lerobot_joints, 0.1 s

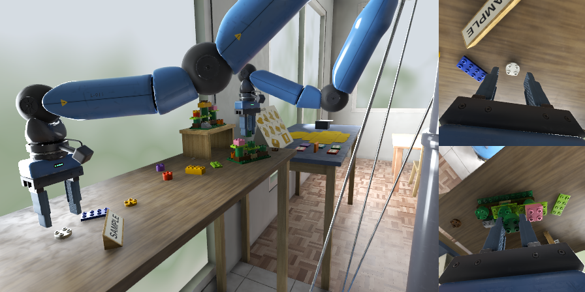R joints -17 15 99 0 -114 30, 497 -84 1026, 0 0 -100, 21 98 0, 30. L joints 44 39 48 0 -87 -35, 494 613 959, 0 0 -100, -16 99 0, 50. Torso joints 828. Base. Camera -88 787 1198, 63 -75 -21, -77 -64 -4
{"right_j1.pos": -17.5, "right_j2.pos": 15.4, "right_j3.pos": 99.0, "right_j4.pos": 0.2, "right_j5.pos": -114.1, "right_j6.pos": 29.9, "right_grip.pos": 32, "left_j1.pos": 43.9, "left_j2.pos": 39.3, "left_j3.pos": 47.7, "left_j4.pos": 0.2, "left_j5.pos": -87.1, "left_j6.pos": -34.9, "left_grip.pos": 54, "t1.pos": 828.2, "forward.pos": 0.0, "left.pos": 0.0, "turn_left.pos": 0.0}

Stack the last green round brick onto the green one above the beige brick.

{"right_j1.pos": -15.9, "right_j2.pos": 13.5, "right_j3.pos": 99.0, "right_j4.pos": 0.2, "right_j5.pos": -112.2, "right_j6.pos": 29.8, "right_grip.pos": 0, "left_j1.pos": 43.9, "left_j2.pos": 39.6, "left_j3.pos": 47.2, "left_j4.pos": 0.1, "left_j5.pos": -86.9, "left_j6.pos": -34.9, "left_grip.pos": 54, "t1.pos": 828.2, "forward.pos": -0.1, "left.pos": 0.0, "turn_left.pos": 0.0}
